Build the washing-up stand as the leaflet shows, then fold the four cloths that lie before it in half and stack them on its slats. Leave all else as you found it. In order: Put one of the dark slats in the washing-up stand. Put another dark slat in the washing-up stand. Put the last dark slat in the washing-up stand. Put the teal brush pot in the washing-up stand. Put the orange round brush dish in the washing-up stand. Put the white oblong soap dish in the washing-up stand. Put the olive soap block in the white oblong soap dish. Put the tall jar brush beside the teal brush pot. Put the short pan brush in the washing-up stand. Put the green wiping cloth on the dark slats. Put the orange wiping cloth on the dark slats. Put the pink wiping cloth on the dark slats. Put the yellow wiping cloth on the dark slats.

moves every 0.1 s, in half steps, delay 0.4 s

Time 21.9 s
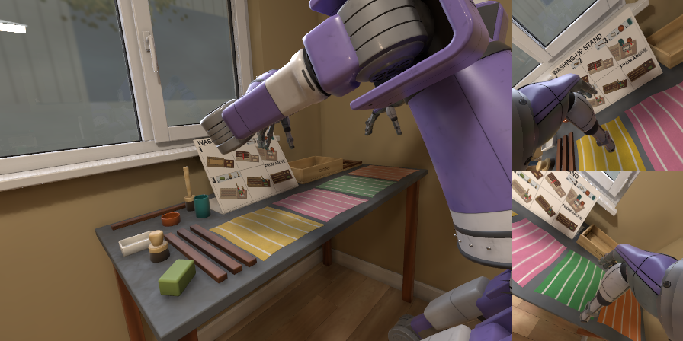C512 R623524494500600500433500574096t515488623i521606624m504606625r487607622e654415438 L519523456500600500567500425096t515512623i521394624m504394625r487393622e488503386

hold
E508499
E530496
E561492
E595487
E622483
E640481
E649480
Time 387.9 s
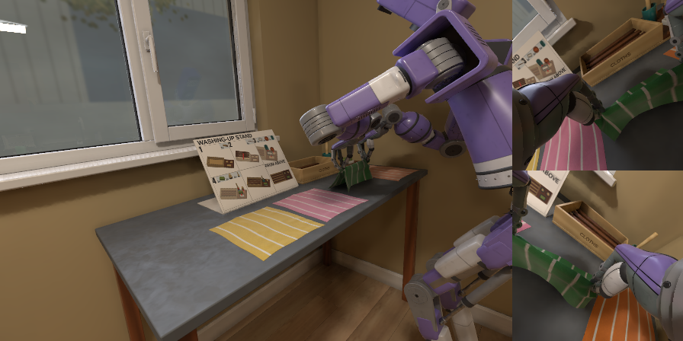C512 R622555534499600501433499574000t514537624i522548625m503546624r487547621e705544516 L588555502499600501567501425000t512453621i522450625m504443626r488452622e548509432

R486460517 L485462516
R489464514 L486464514
R488470511e477484522 L490470512
R492478509 L492478509
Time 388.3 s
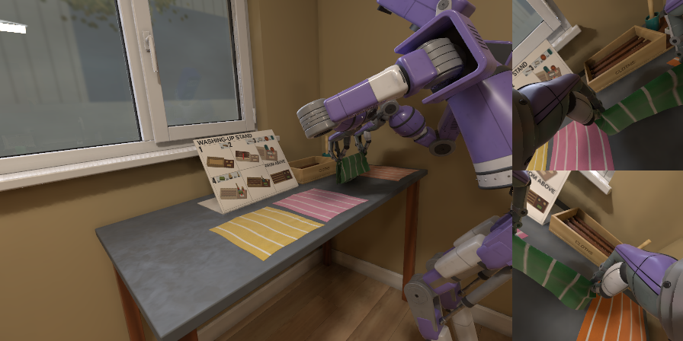C512 R620547536499600501433499574000t514537624i522548625m503546624r487547621e698542520 L585547504499600501567501425000t512453621i522450625m504443626r488452622e546504434

R495486506 L495484506
R497492503 L497490503
R499496502
hold
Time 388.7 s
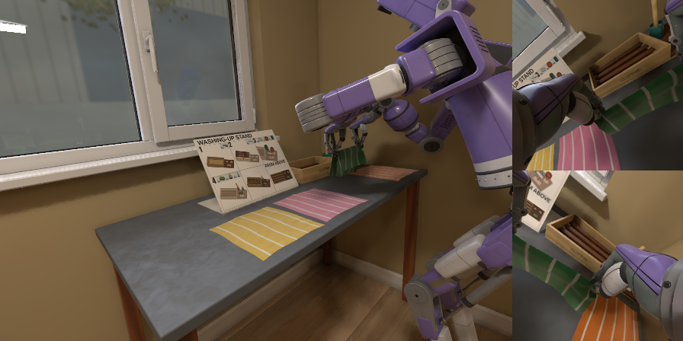C512 R617539539499600501433499574000t514537624i522548625m503546624r487547621e691539525 L582539508499600501567501426000t512453621i522450625m504443626r488452622e545500435

hold
hold
hold
hold
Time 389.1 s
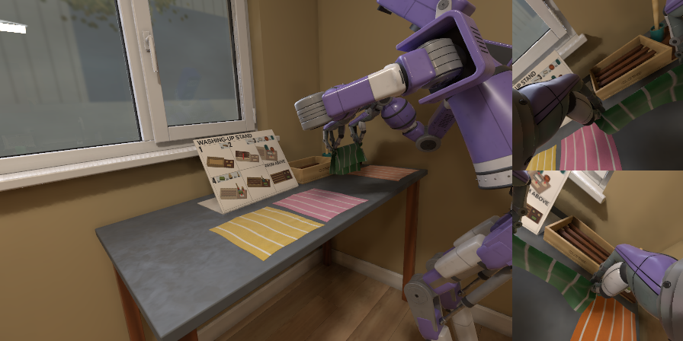C512 R616537540500600501433499574000t514537624i522548625m503546624r487547621e689538527 L581537508499600501567501425000t512453621i522450625m504443626r488452622e545499436

hold
hold
hold
hold
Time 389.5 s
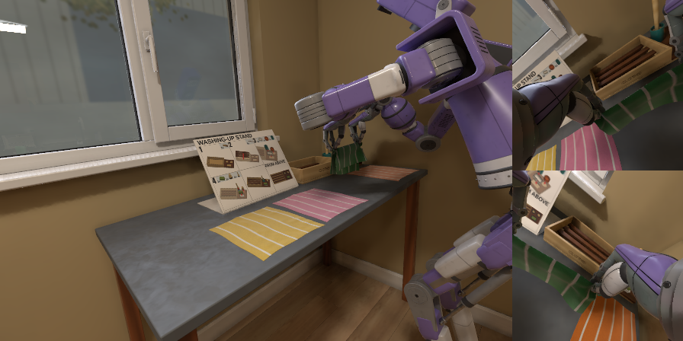C512 R616537540499600501433499574000t514537624i522548625m503546624r487547621e689538527 L581537508499600501567501425000t512453621i522450625m504443626r488452622e545499436

hold
hold
hold
hold
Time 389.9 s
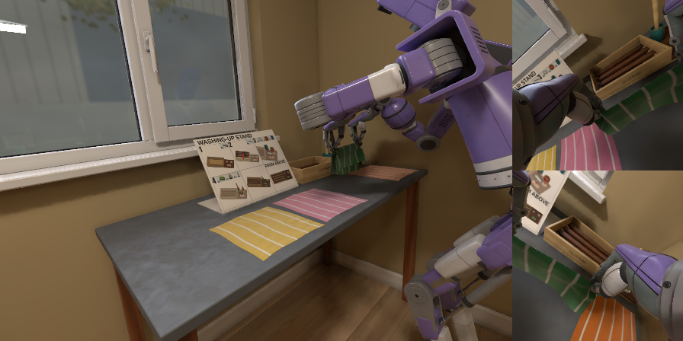C512 R616537540499600501433499574000t514537624i522548625m503546624r487547621e689538527 L582537508499600501567501425000t512453621i522450625m504443626r488452622e545499436

R499502504 L497502503
R495504509 L494504508
R492506517502502501500 L491506518502502501500
R488508524 L487506526
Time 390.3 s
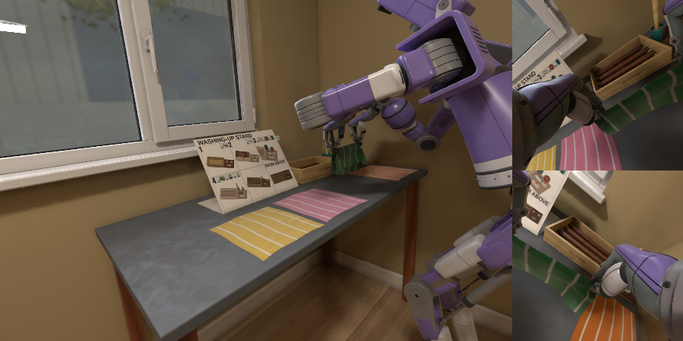C512 R616537540499600501433499574000t514537624i522548625m503546624r487547621e689538527 L582537508499600501567501425000t512453621i522450625m504443626r488452622e545499436

R486510533502502501500 L482510532502502501500e499496507
R483514540503504503500 L477512541503504503500
R481514543503504503500 L476514545
R479514542503504503500 L476514545503502503500
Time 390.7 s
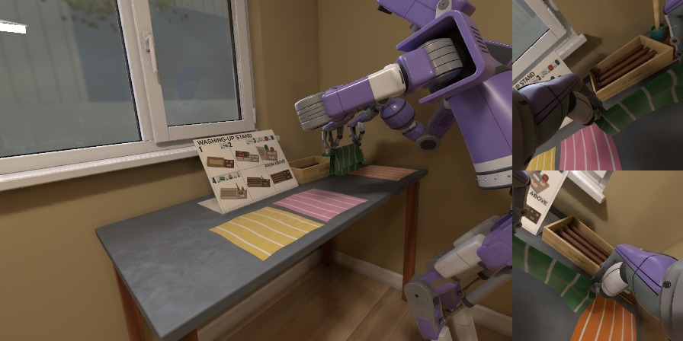C512 R615537542499600501434499575000t514537624i522548625m503546624r487547621e689538527 L580537511499600502566502425000t512453621i522450625m504443626r488452622e545499436

R479516542503504503500 L476514545503504503500
R479516542503504503500 L475512544503504503500
R479514542503502503500 L475512544
R477514541505502504500 L475514544503502503500e506498518
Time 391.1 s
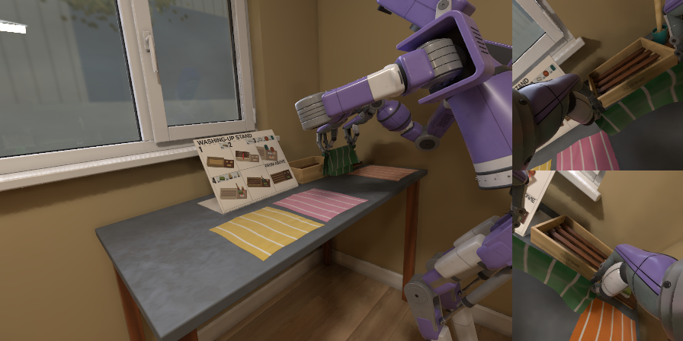C512 R612540550498600503435497576000t514537624i522548625m503546624r487547621e689537528 L576540519498600503565503424000t512453621i522450625m504443626r488452622e546499439

R476514540505502504500 L473514543505502504500
R474514538503502505500 L472512541505502504500
R474514538 L470514540
R471514539505500504500 L469514542505500504500
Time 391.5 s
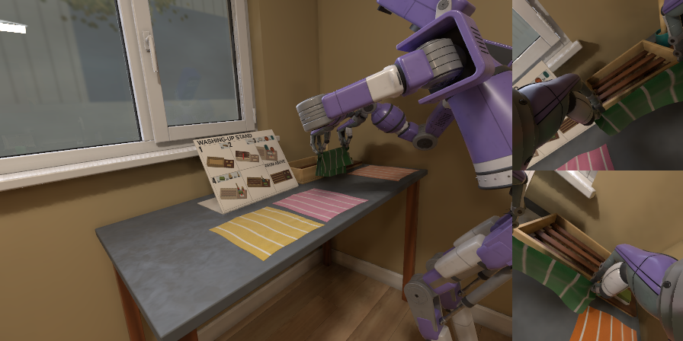C512 R607543560497600504437495578000t514537624i522548625m503546624r487547621e687536529 L571543529497600504563505422000t512453621i522450625m504443626r488452622e548500443

R470516537505500504500 L469514539506500505500
R470516537505500504500 L469516539
R471516536505500504500 L469516539506500502500e508502519
R471518536505500504500 L469518539507500503500e508502519
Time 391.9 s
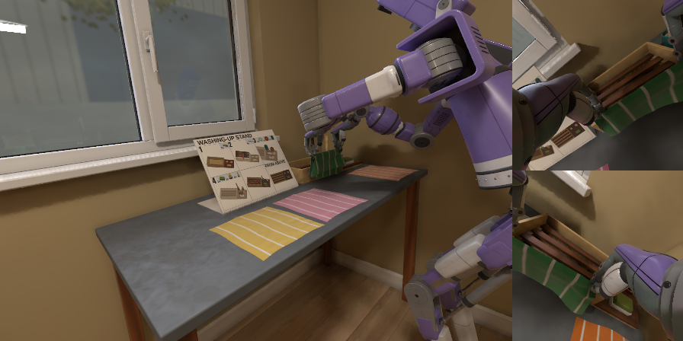C512 R602546568494600507439491578000t514537624i522548625m503546624r487547621e684535530 L565546538495600506562508422000t512453621i522450625m504443626r488452622e549501447

R471518536505500504500 L469518539506500505500
R472518534505500504500 L470518537505500504500
R476516530505500504500 L473516530505500504500
R481512523505500504500 L478514524
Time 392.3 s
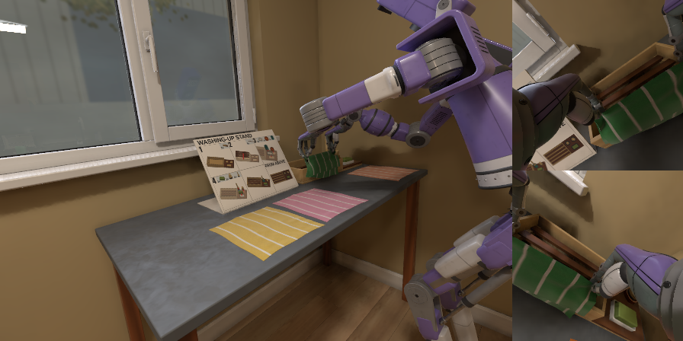C512 R595550577492599510439488578000t514537624i522548625m503546624r487547621e680533531 L559550547493599509561512422000t512453621i522450625m504443626r488452622e551502451

R487508516 L485508516
R492504509 L491504511502500501500
hold
hold
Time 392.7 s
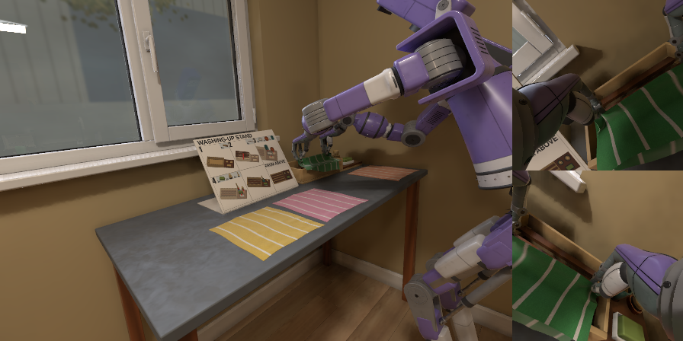C512 R590554584490599512439484578000t514537624i522548625m503546624r487547621e676532531 L553553555490599513561516422000t511453621i522452624m504442626r488452622e554503456

hold
L498502499
hold
hold
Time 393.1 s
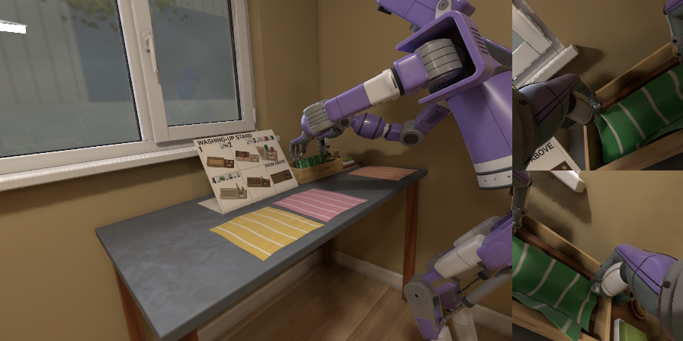C512 R588555586489599514439483577000t514537624i522548625m503546624r487547621e674531532 L550555557489599513561517422000t511453621i522452624m504442626r488452622e555504457

R500502503 L499502502
R499504504502500501500 L497504503502500501500
R495508506 L495508506
R492512509502500501500 L491510508502500501500
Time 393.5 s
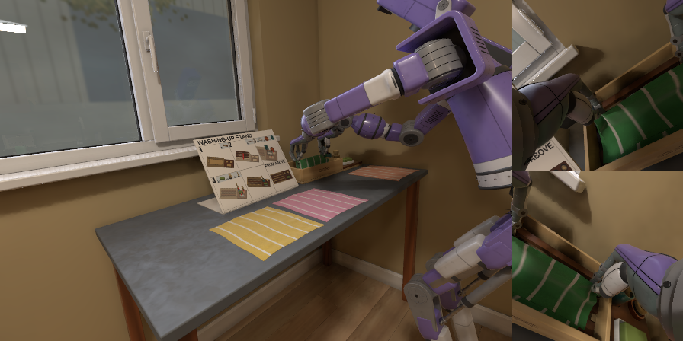C512 R588555586489598514439483577000t514537624i522548625m503546624r487547621e674531532 L550555557489598514561517422000t511452621i522453624m504442626r488452622e555504457

R489514514502500501500 L490514512502500501500
R487518516503500503500 L487518516503500503500
R489520517503500503500 L486520517
R486518517503500503500 L486518517503500503500
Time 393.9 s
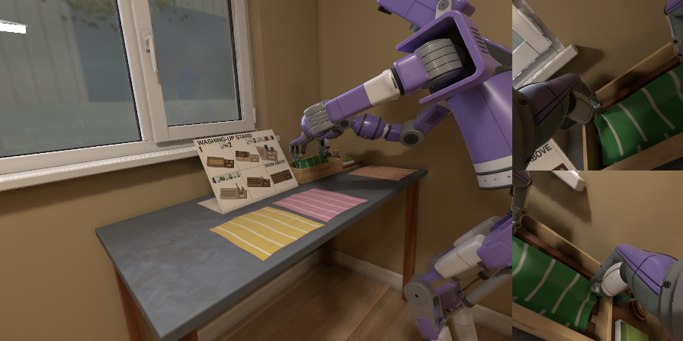C512 R587556587489598514439482577000t514537624i522548625m503546624r487547621e674531531 L550556558489598514561518423000t511452621i522453624m504442626r488452622e556504458

R486516517503500503500 L486516517503500503500
R486516517503500503500 L485516516503500503500
R488518518503500503500 L486518517503500503500
R488518518503500503500 L486518517503500503500
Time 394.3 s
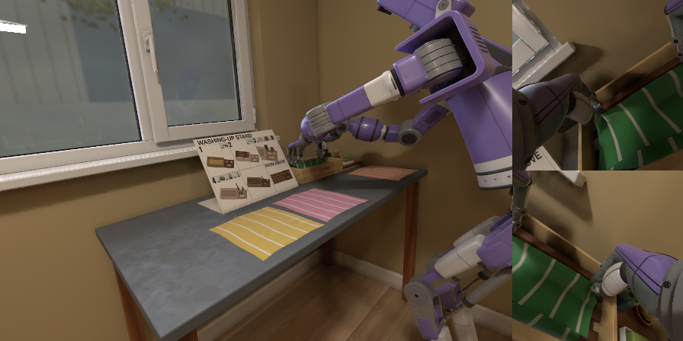C512 R585559590488598516440480577000t514537624i522548625m503546624r487547621e672531531 L547559561488598516560520423000t511452621i522453624m504442626r488452622e558506460

R485518519503500503500 L485516519503500503500
R485514519503500503500 L483514517503500503500
R487512516503500503500 L487512516503500503500
R490508512503500503500 L488510511503500503500
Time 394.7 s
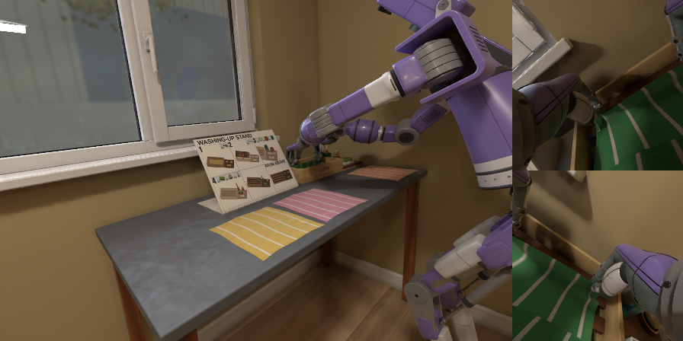C512 R581563595486597518440477577000t514537624i522548625m503546624r487547621e669529531 L544563566486597518560523423000t511452621i522453624m504442626r488452622e561507463

R494506511 L494506508
R498504506 L496504505
L497502503
Li498512494
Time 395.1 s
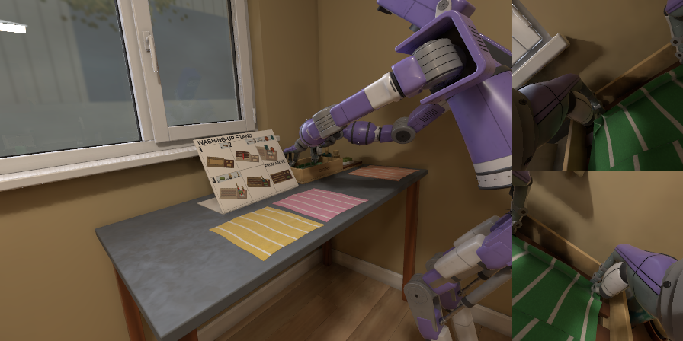C512 R578567598484597520440475576000t514537624i522548625m503546624r487547621e665527531 L541566569484597520560525424000t511452621i522453624m504442626r488452622e565508467

hold
hold
Li501513494
Li501509496
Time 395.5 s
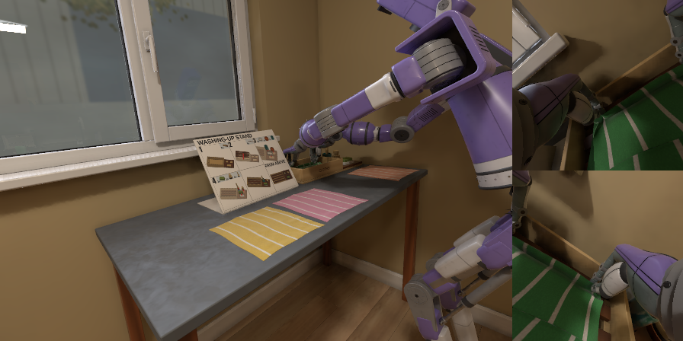C512 R577567599484597520440474576000t514537624i522548625m503546624r487547621e663526531 L540567570484597520560526424000t511452621i521453624m504442626r488452622e566508468

hold
hold
hold
hold
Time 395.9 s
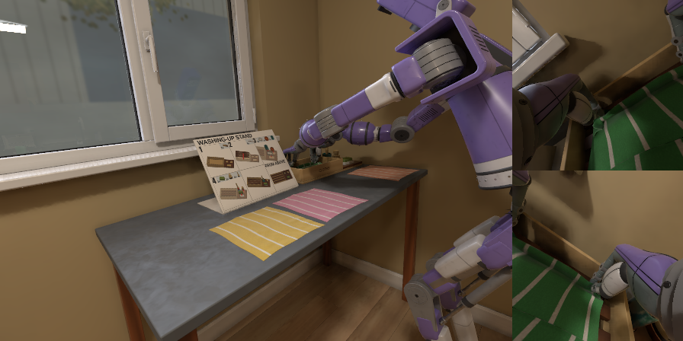C512 R578567599484597521440474576000t514537624i522548625m503546624r487547621e664526531 L540567570484597521559526424000t510452620i519456623m504442626r488452622e566509468

R500498500t504528488 L501498498i498506497e496492499
R501496498t503520492i498491495m501499498r500505501 Lt505492496i499500499m500507496r499496500
Rt502503498i500508501m501511501r499514502 L503498500t504509502i500487502m500498498r499487500
R501500498t501491500i500515500m501514500r500516501 L503500500t504521504i501481503m500493499r500484500
Rt501487501i500517501m501513500r501510499 Lt504524505m501492500r501489500
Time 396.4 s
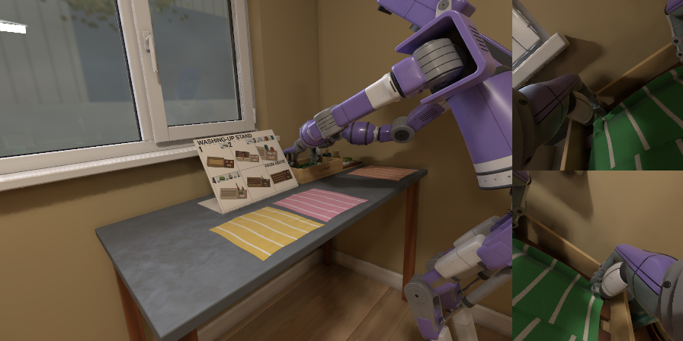C512 R578567599484597520440474576000t514537624i522548625m503546624r487547621e664527531 L540567570484596521559526424000t512451620i522458622m504442626r488452622e566509468

Ri500513500m501512501r501508499 Lt505526505i501484503m501492500r500492500
Rt500495501i500505500m500507501 Lt501509501i499492501m500491501
Rm500506501 Lt500501500r500497500
Ri500499500m500506501 Lm500490502
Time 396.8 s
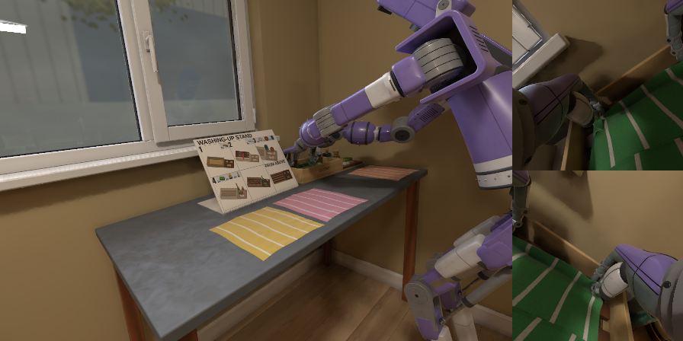C512 R578567599484597520440474576008t515535623i521559625m503558625r487561622e664527531 L540567570484597520560526424002t512460622i521446624m504440624r487439622e566508468

Rm500507501 Lt500499500i500499500m500490503
Lm500489503
Rm500508502 Lt500499500
Lm500489503
Rm500509503 Lm500488503
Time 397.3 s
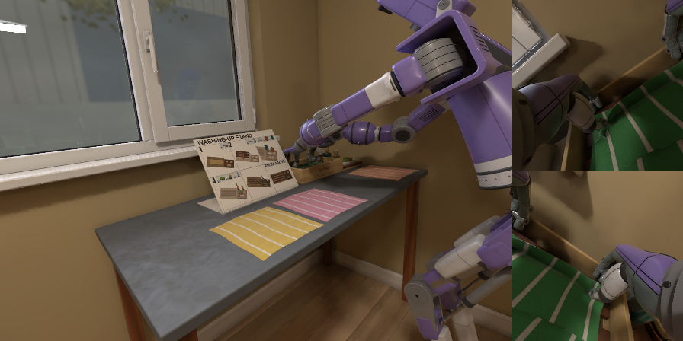C512 R578567599484597521441474576023t515527625i521567626m504563624r488567622e664527531 L541567569484597520560526424023t515473624i521434626m504437623r488433622e566508468

Lm500488503
R497500503500500500500m500509502
Lm500489503
L497500503500500500500
Rm500508502 Lm500489502
Rm500508502
L496498505
R496496505 L496496505m499491501
R496488505m500508501 L496488505498502499500
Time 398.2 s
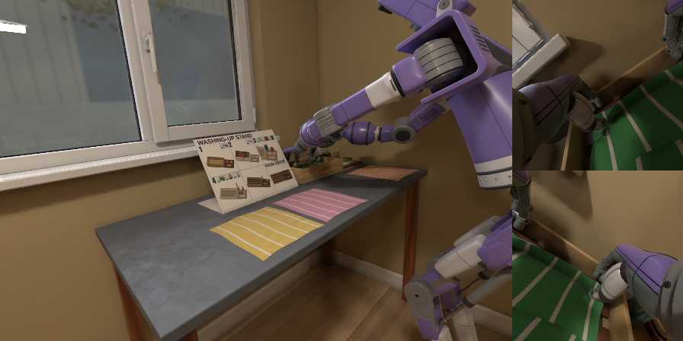C512 R578566599484596521441474576024t515527625i521566626m504566625r488567622e664527531 L541566569484596521560527424024t515472624i521434625m504433626r488433622e565508468

R495480503498498499500 L496480502m499492501
R497472500497498497500 L497472500497500497500m500493501
R501468496495500496500 L501468496494500495500m500499500
R506466492494500495500m500496500 L506464492494500495500m501507499
R508462491494500495500m500493499e506488515 L508464491494500495500m500508499
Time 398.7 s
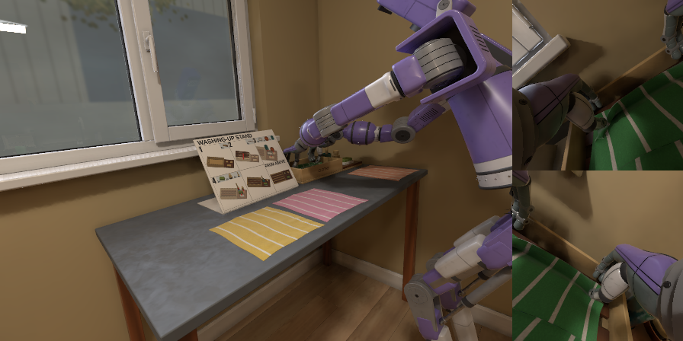C512 R578566599484597521441474576025t515527625i521566626m504567626r488567622e664527531 L541566570484597520560526424025t515472624i521434625m504432626r488433622e565507468

R508464491494500495500 L508466491495500496500m500506499
R506472492495500496500 L506472492495500496500
R505480494497500497500 L505480494
R504488495 L504488495497500497500
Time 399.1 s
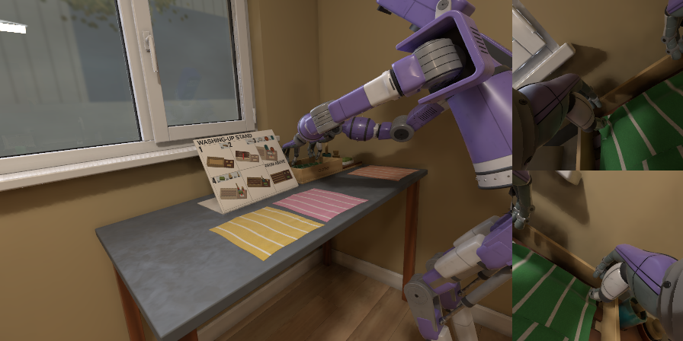C512 R578559598486597518440478577028t515527625i521566626m504573626r488567622e664525533 L541559569486598517560522423027t515472624i521434625m504427626r488433622e562504467

R501494498498500499500 L503494497
hold
R498498499
hold
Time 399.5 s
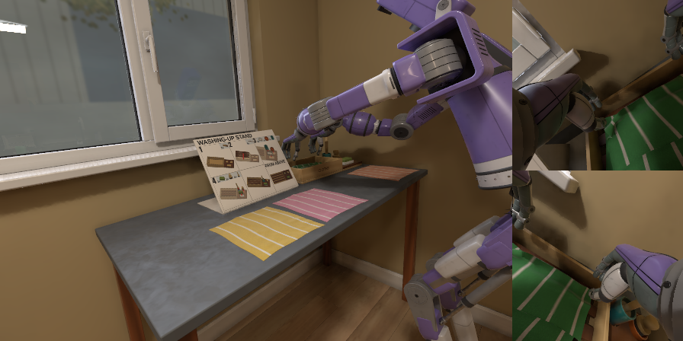C512 R580553596489598514439482577025t515527625i521566626m504567626r488567622e665523535 L543553567489598514561518423024t515472624i521434625m504433625r488433622e560501465

hold
R501502498498500499500t500506500i500494500m500495500r500495500
R501504498497500497500
R501506496495500496500t500506500i500494500m500494500r500495500
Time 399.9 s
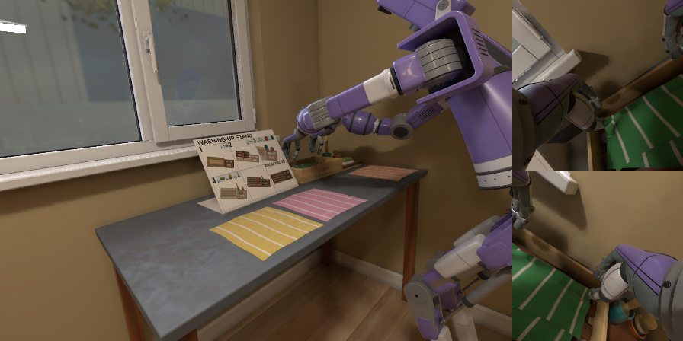C512 R580552596489598514439483578025t515527625i521566626m504567626r488567622e665523535 L543552566490599513561517423024t515472624i521434625m504433625r488433622e560501465

R502510491494500495500t500506500i500494500m500494500r500495500
R503514487492500494500t500505500i500494500m500494500r500495500
R503516484489500491500t500505500i500494500m500494500r500495500
R503518484488500490500t500506500i500494500m500494500r500495500
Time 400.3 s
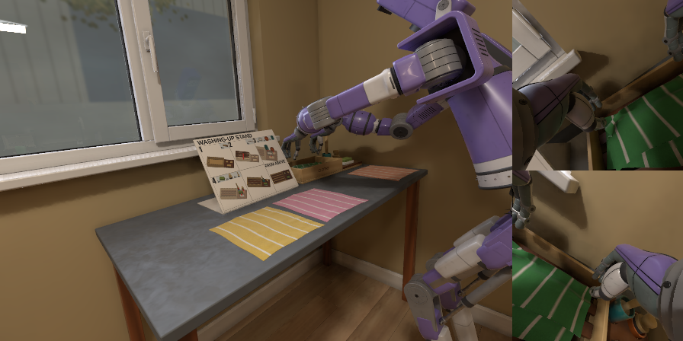C512 R580553595490599512439484578015t515532625i521561626m504563626r488562622e665523535 L543552566490599513561517423024t515472624i521434625m504433625r488433622e560501465

R504518485488498490500t500506500i500495500m500494500r500495500
R504518485489500491500t500505499i500496499m500498499r500495500
R503516484489500491500t501513496i499491497m500496498
R503516484488500490500t502516494i499491496m500495498
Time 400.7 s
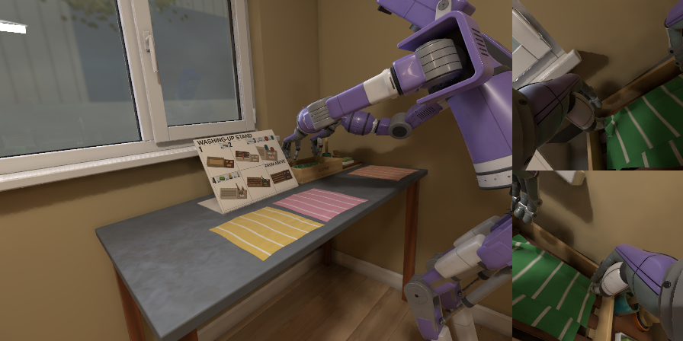C512 R581556592496600505439493579002t515538625i521555626m504555626r488556622e663522535 L543552566490599513561517423024t515472624i521434625m504433625r488433622e560501465

R504518485488500490500t502513495i499494497m500496499
R504520485491500492500t501504499i500498499m500499500
R504520488494500495500t501502499
R505522491
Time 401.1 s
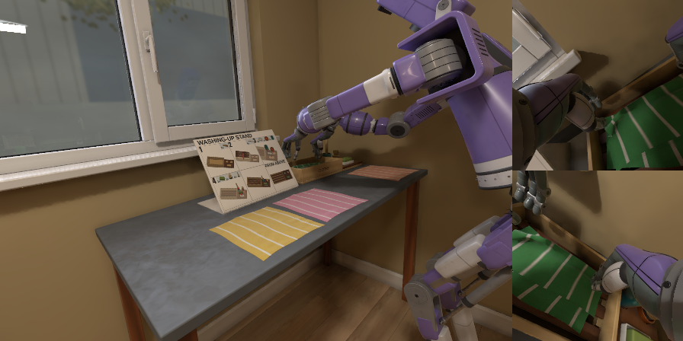C512 R582560588503600497438504578000t514542625i521550626m504551625r488551622e661521534 L543552566489599513561517423024t515472624i521434625m504433625r488433622e560501465

R506524492
R505520494
R503516497
R500510500
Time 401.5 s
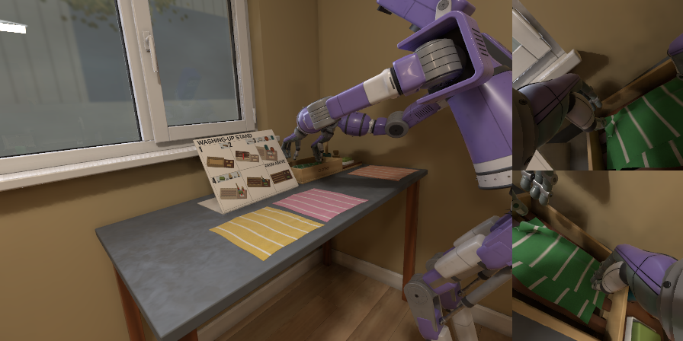C512 R583564585508599490439512578000t514542624i522552626m504550625r488551622e659520534 L543552566490599513561517423024t515472624i521434625m504433625r488433622e560501465

R500506500
Rt502514495i499490497m500497498r500496500
Rt503524489i498484493m501494496
Rt504528487i497482492m501493496
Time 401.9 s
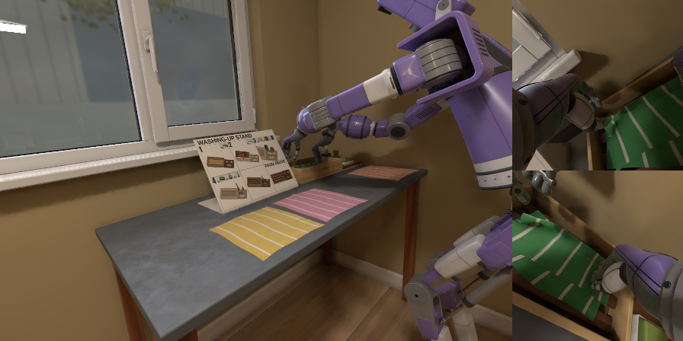C512 R584568584508599490439512578000t514542624i522552626m504550625r488551622e660523533 L543552566490599513561517423024t515472624i521434625m504433625r488433622e560501465

hold
hold
R500504500
Rm500492496
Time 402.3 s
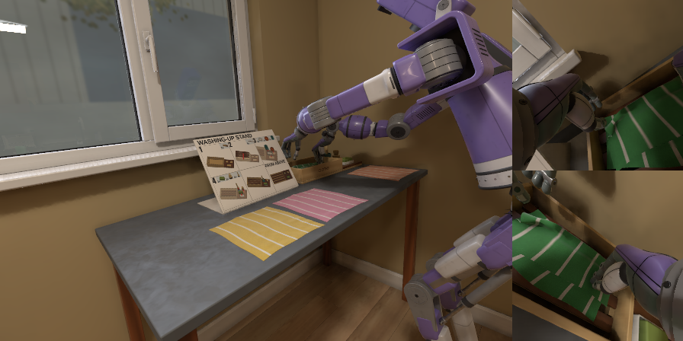C512 R584568584508599490439512578000t513545623i521550626m504549624r488547622e660523533 L543552566490599513561517423024t515472624i521434625m504433625r488433622e560501465

R501502496
R503502490
R503502487
R504502485
R504502485
R503502487t505523488
